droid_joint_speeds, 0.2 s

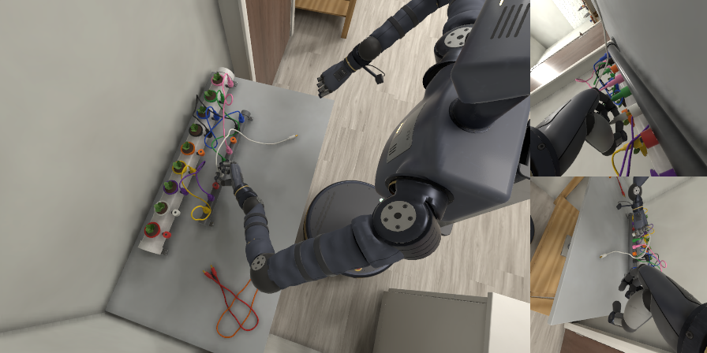R joints 57 85 -100 128 30 -18 -3, 383 -282 141, 40 -15 -90, 34 94 0, 11, tips 18 28 106, 18 66 108, 6 43 74, -10 40 66, -21 39 60. L joints 53 39 -106 77 -79 -41 69, 631 171 92, 98 13 -17, -14 99 -1, 1, tips 18 -35 106, 19 -57 107, 6 -45 62, -10 -43 55, -22 -42 51. Torso joints 782. Base. Camera 249 414 1106, 19 -28 -94, -90 -43 -5

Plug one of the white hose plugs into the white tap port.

[0.00, 0.00, 0.00, 0.00, 0.01, 0.00, -0.01, 0.88, 0.000, 0.000, 0.000, 0.000, 0.000, 0.000, 0.000, 0.000, 0.000, 0.000, 0.000, 0.000, 0.000, 0.000, 0.000, -0.02, -0.04, 0.00, -0.06, -0.02, -0.01, 0.03, 1.00, 0.000, 0.000, 0.000, 0.000, 0.000, 0.000, 0.000, 0.000, 0.000, 0.000, 0.000, 0.000, 0.000, 0.000, 0.000, 0.000, 0.000, 0.000, 0.00]
